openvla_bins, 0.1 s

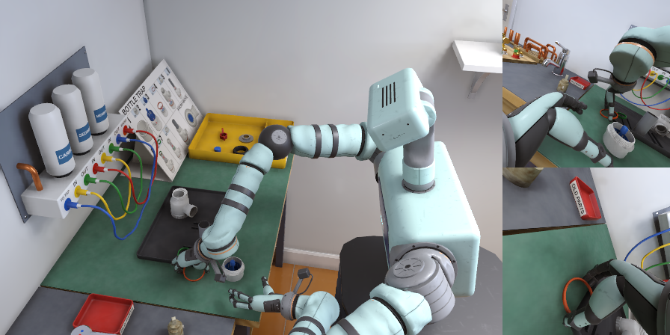R -159 279 1252, 7 53 85, -100 0 8, 58, tips 13 2 105, 18 73 105, 4 72 105. L -7 303 1167, -44 -25 86, 88 -28 37, 80, tips 13 7 104, 18 -86 105, 3 -86 105. Base. Camera 991, 0 -80 -60

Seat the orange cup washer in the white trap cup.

128 128 128 128 128 128 134 128 128 128 128 128 128 128 127 129 128 128 128 128 128 128 254 128 128 128 128 128 128 128 128 128 128 128 128
